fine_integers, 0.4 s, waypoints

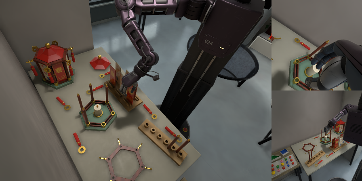R 428 -245 278, 4 2 -100, 87 -50 2, 25, tips 13 20 104, 20 58 105, 5 58 105, -9 34 56, -18 33 50. Base. Camera 853 -21 910, -57 -25 -78, -54 83 12
42842,-24458,27809,-27199,-15707,-664,2486,1280,2032,10448,2005,5774,10534,511,5784,10531,-862,3369,5553,-1815,3266,5013,0,0,0

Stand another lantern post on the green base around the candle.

43527,-10748,26444,-22961,-21386,-387,2507,1277,1984,10446,2040,5809,10486,513,5816,10537,-872,3363,5503,-1736,3276,4944,5,-5,-2
